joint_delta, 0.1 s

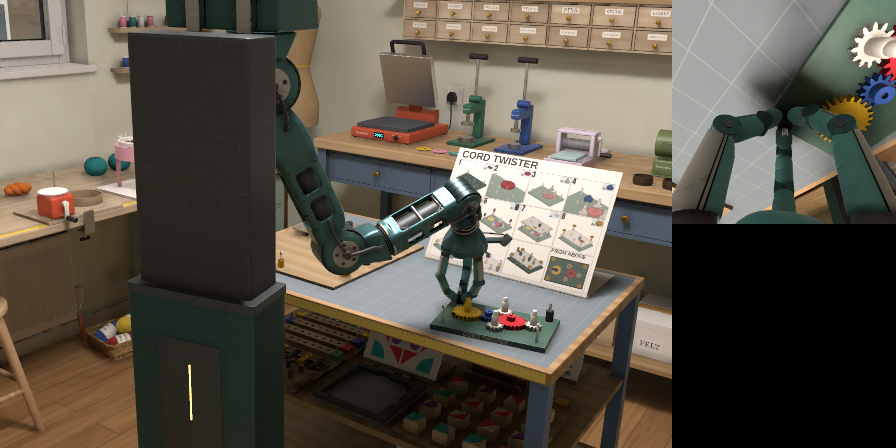R joints 48 19 97 29 -87 137, 414 -292 33, 0 0 -100, -100 -1 0, 10, tips 0 -11 152, 12 7 151, -13 7 152. Torso joints 720. Base. Camera -1104 -643 651, 88 37 -29, 40 -92 2

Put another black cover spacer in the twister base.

R500500498500501500502t500498500i500500500m499501500 B500500500
